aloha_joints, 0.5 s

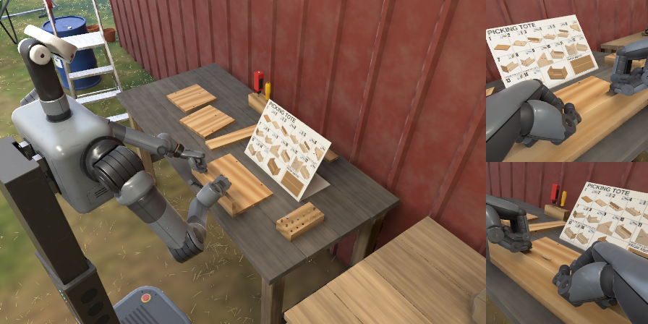R joints 10 32 -55 83 -16 -17 86, 517 -53 863, 13 46 -88, 98 9 19, 0, tips 38 63 102, 25 42 66, 6 40 65, -13 38 60. L joints 28 40 -64 82 68 -11 13, 546 63 863, -5 -49 -87, -89 41 -19, 0, tips 38 -63 102, 25 -43 65, 6 -41 65, -13 -38 58. Torso joints 839. Base. Camera -250 -970 2048, 54 53 -66, 69 -72 -1
[0.493, 0.698, -1.116, 1.430, 1.184, -0.194, 0.219, 0.00, 0.038, -0.063, 0.102, 0.025, -0.043, 0.065, 0.006, -0.041, 0.065, -0.013, -0.038, 0.058, 0.179, 0.563, -0.955, 1.457, -0.284, -0.297, 1.509, 0.00, 0.038, 0.063, 0.102, 0.025, 0.042, 0.066, 0.006, 0.040, 0.065, -0.013, 0.038, 0.060, 0.839, 0.000, 0.000, 0.000]

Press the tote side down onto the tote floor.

[0.574, 0.707, -1.218, 1.384, 1.423, -0.169, 0.057, 0.00, 0.037, -0.065, 0.102, 0.025, -0.043, 0.065, 0.006, -0.041, 0.065, -0.013, -0.038, 0.064, 0.191, 0.539, -0.962, 1.391, -0.251, -0.256, 1.517, 0.00, 0.037, 0.064, 0.102, 0.025, 0.042, 0.065, 0.006, 0.040, 0.065, -0.013, 0.037, 0.060, 0.837, 0.000, 0.000, 0.000]
